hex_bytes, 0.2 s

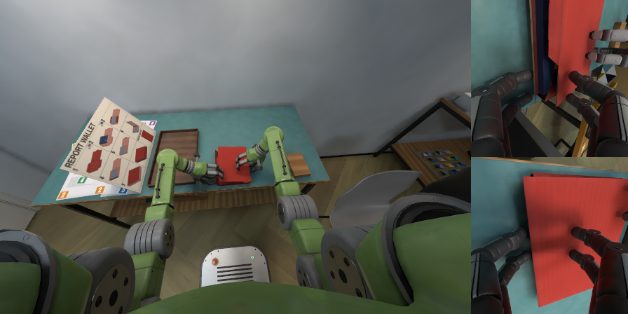R 50 710 432, -43 90 -4, -90 -44 -8, 59, tips 18 -38 147, 18 37 146, -18 37 146, -18 -37 146. L -90 702 368, 71 71 6, 70 -71 6, 50, tips 18 33 147, 18 -33 146, -18 -33 146, -18 33 147. Base. Head -5 55. Camera 741, 0 82 57, 100 0 0

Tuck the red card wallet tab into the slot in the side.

8018007FB81280681B85D8008008008008008008008008008008008007F38368338008008009AF800800800800800800800800800800800800800800800800800
